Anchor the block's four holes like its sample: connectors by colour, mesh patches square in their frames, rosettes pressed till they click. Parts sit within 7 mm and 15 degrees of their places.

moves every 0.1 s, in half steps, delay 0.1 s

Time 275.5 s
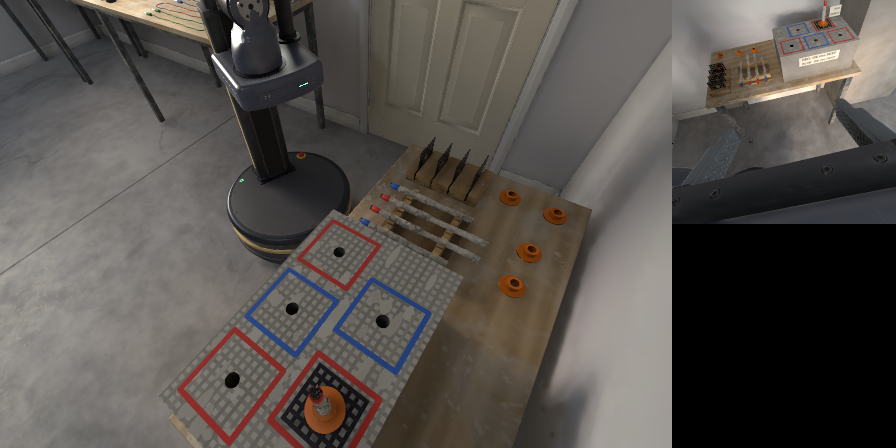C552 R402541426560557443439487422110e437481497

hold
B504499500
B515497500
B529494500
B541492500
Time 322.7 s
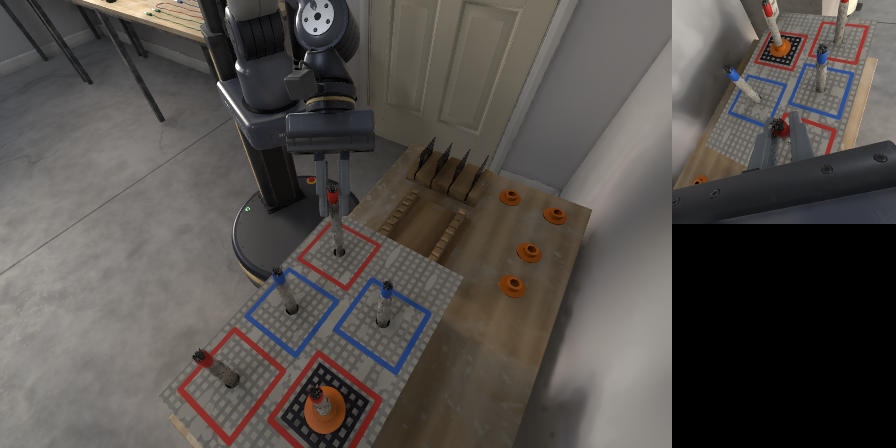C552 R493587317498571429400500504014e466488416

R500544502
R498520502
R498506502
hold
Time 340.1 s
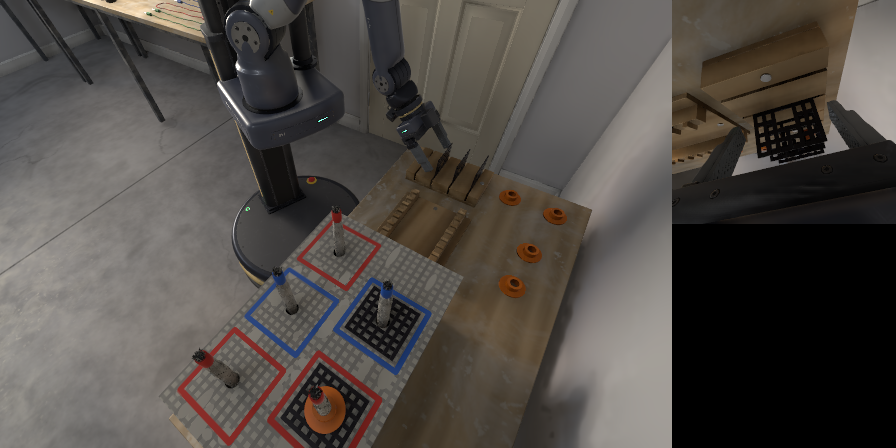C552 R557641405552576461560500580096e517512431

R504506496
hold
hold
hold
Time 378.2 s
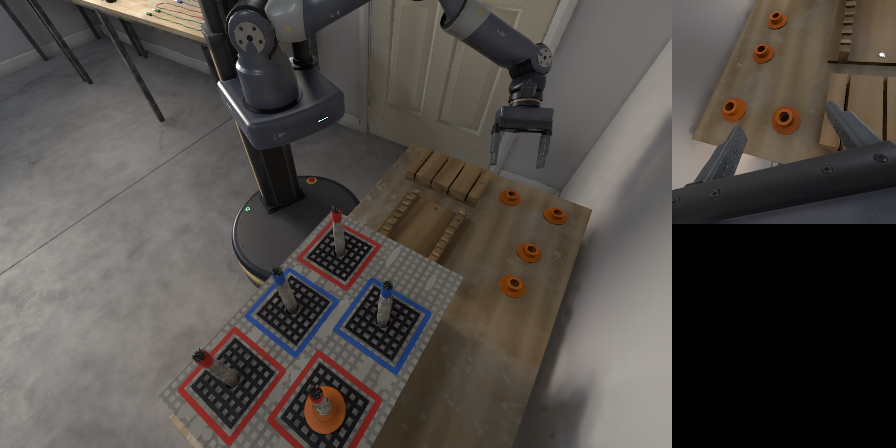C552 R598637389486566426402499518092e538548440

R496516488500498498500
hold
hold
hold
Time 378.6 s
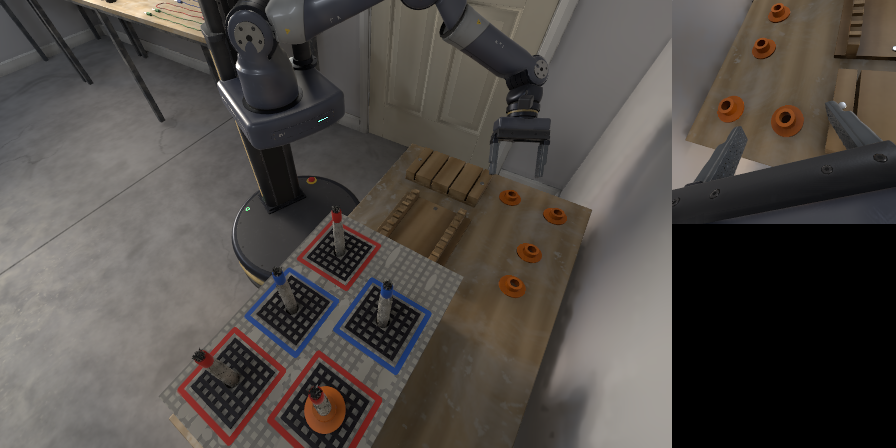C552 R598640387487566426402500517092e539551439

hold
hold
R496496498
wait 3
R500514488500500500460
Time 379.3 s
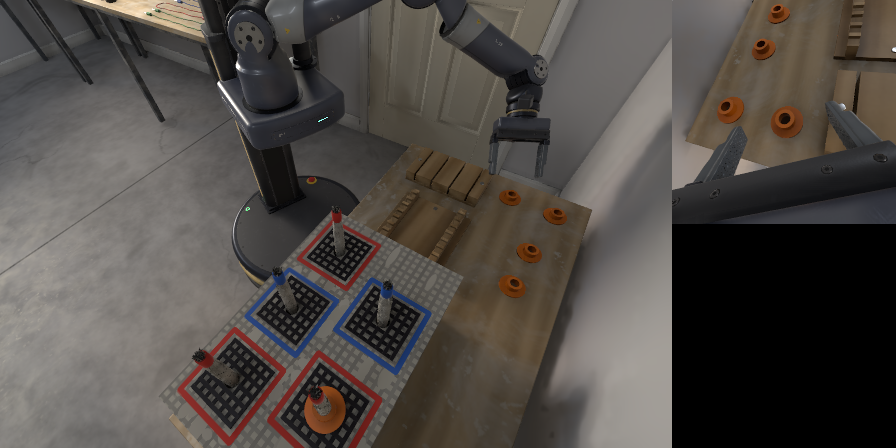C552 R598640387487566426402500517092e538551439

R501532476500500500460
R499542470500500500460
R497540472500500500466
R495532480
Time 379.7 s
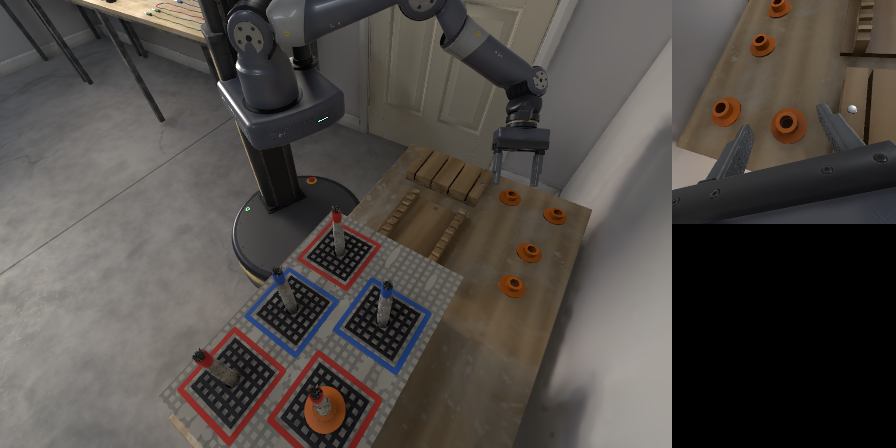C552 R598646382487566426402500517069e539556436

R496520488
R498506494500500498500
R498500498
hold
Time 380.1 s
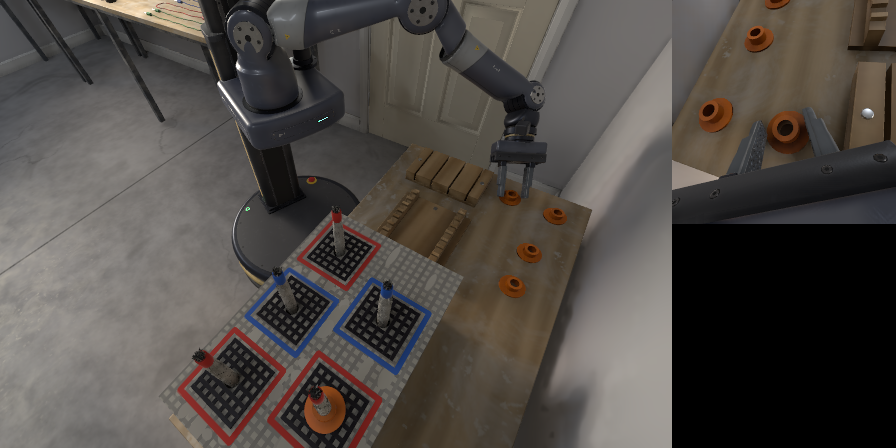C552 R598651379487566426402500518044e540561434

hold
R498498500500500500460
R498498500500500500460
R498498500500500500461
hold
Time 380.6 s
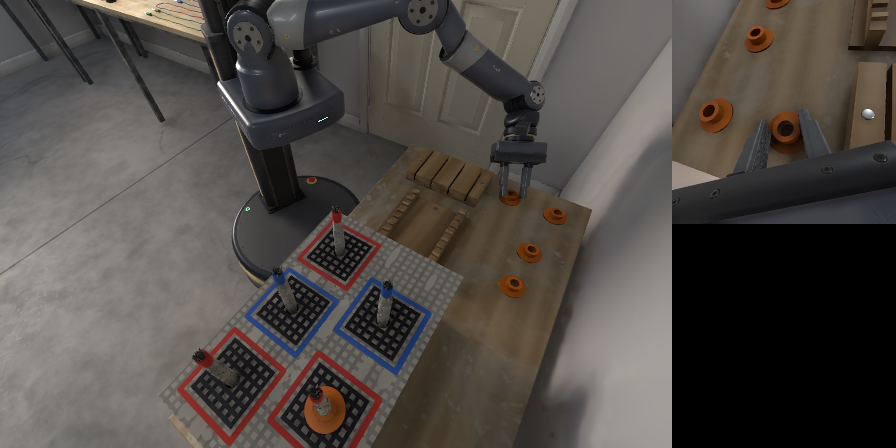C552 R598651379487566426402500518030e540561434

hold
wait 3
R498488502
R496474500
R488454490502504500500
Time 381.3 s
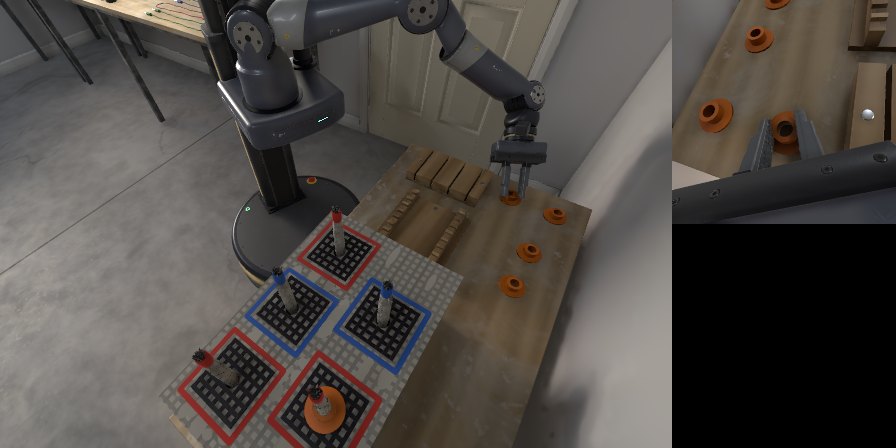C552 R598650379487566426402500517026e540560434

R473438475504508504500
R451428455506512506500
R430422438506516508500
R420422428508518508500
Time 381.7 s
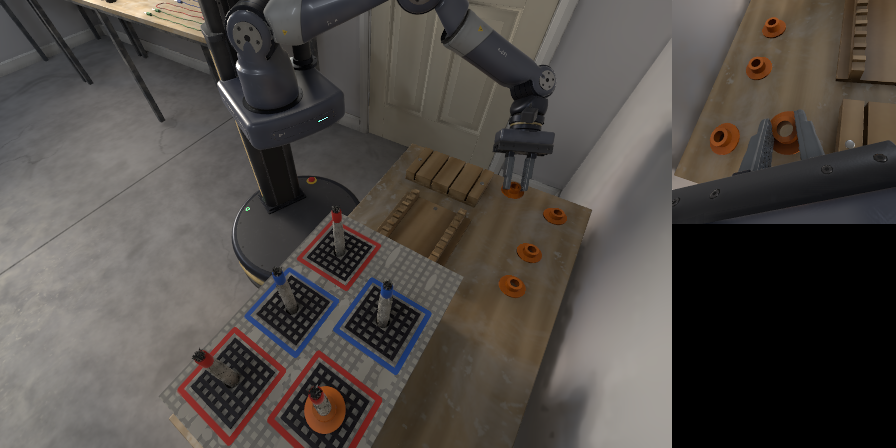C552 R592638374481568429403497523026e536548431

R418430426508518508500
R418432424506516506500
R418434426504512506500
R416432424502510504500
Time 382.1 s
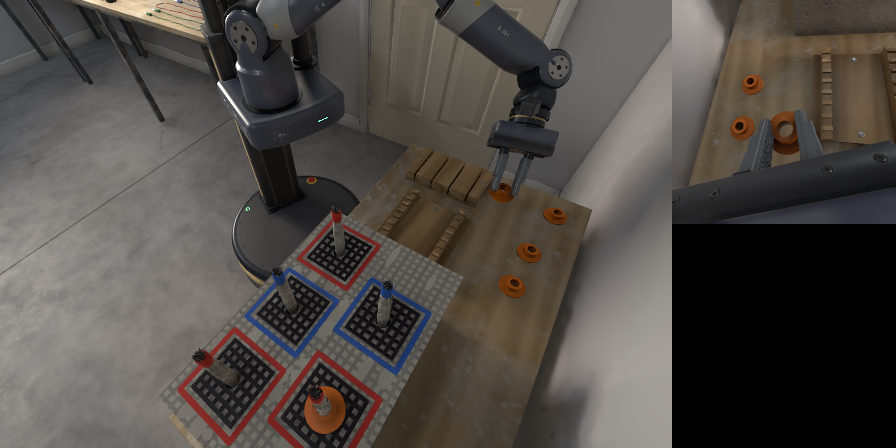C552 R574623358469570436407491534026e528533420

R416436424502510502500
R416434424500510502500
R416434424498508502500
R416434426498506500500
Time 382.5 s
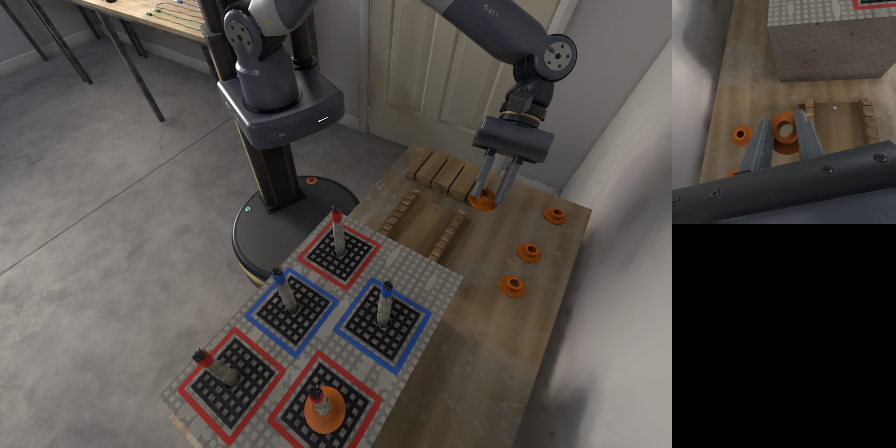C552 R556608341463571440410488541026e516521412

R414434424496504498500
R416434424494502496500
R416434426494502496500
R416432428492502496500
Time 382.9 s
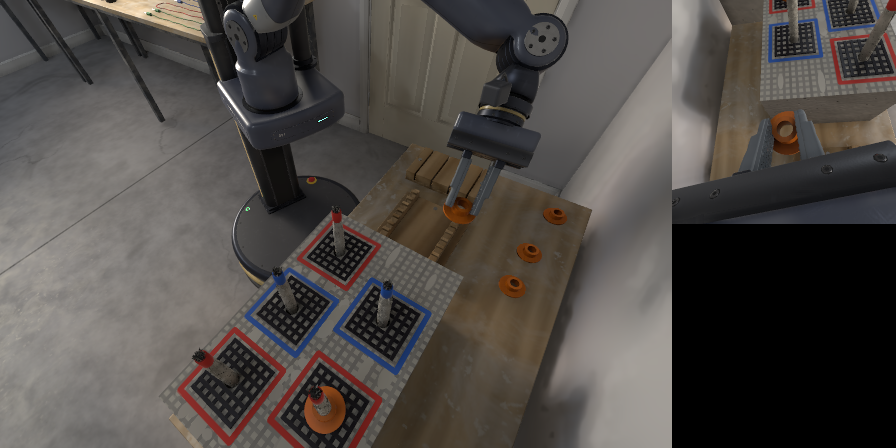C552 R538594324462570439411490544026e503511406

R420434430492500494500
R426440436492498494500
R434448444490498494500
R455464463492498494500
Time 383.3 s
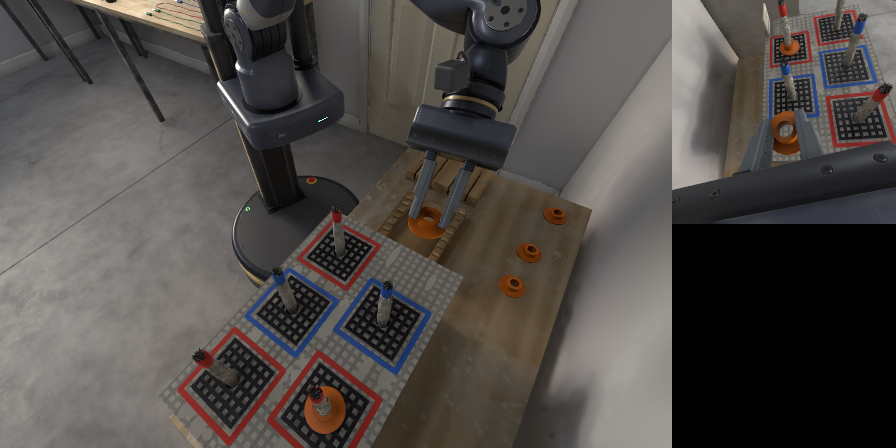C552 R520581309465568436411496545026e491504404

R473478479
R488488490498500500500
R496496498498500500500
hold
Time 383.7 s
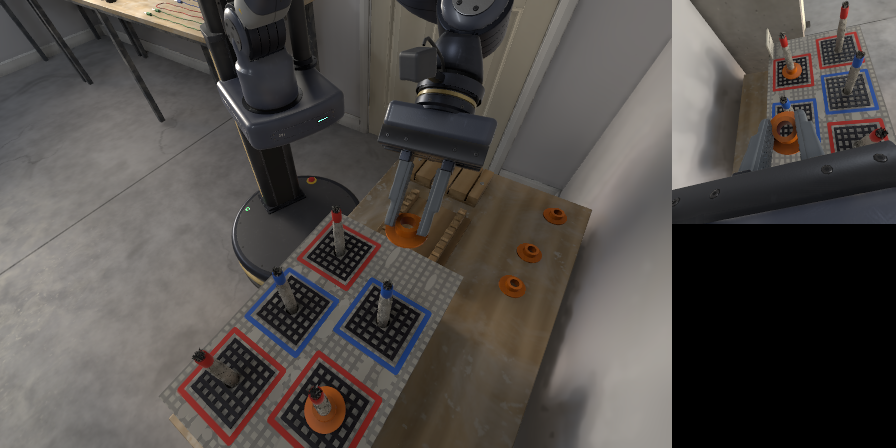C552 R513575303467566433410500544026e486501403

R498498502
R496498498
R490500482
R481502464
